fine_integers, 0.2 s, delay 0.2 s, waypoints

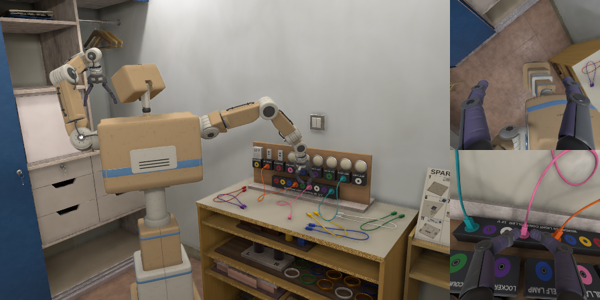R 7 -799 112, 20 -29 -94, 77 64 -3, 14, tips 0 -15 144, 0 15 145. L 332 198 588, 15 -1 -99, 0 -100 1, 126, tips 0 75 146, 0 -74 147. Base. Camera -1587 129 741, 93 -28 -23, -30 -95 -5
685,-79935,11226,11962,25498,-2549,1410,0,-1530,14449,0,1540,14452,33205,19799,58827,31267,-24,2430,12610,0,7457,14601,0,-7407,14654,0,0,0

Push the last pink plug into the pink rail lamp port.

-1572,-77123,15226,2241,29555,-1957,2118,0,-2011,14620,0,1909,14668,33395,19739,58827,31250,-21,2420,12610,0,7458,14600,0,-7410,14652,-93,-32,-2
